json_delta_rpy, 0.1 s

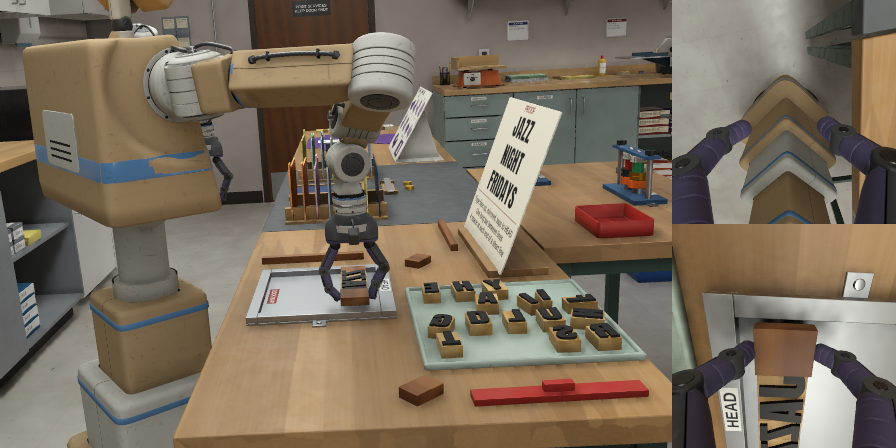R 253 -351 37, 0 0 -100, -80 60 0, 45, tips 0 -31 146, 0 31 146. L 299 299 117, 0 1 -100, 71 -70 0, 56, tips 0 37 146, 0 -36 147. Base. Camera -464 -1304 467, 57 79 -25, 80 -59 -6

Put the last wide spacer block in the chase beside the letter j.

{"right": {"position": {"x": -0.3, "y": 0.1, "z": -3.1}, "grip": 0.24}}
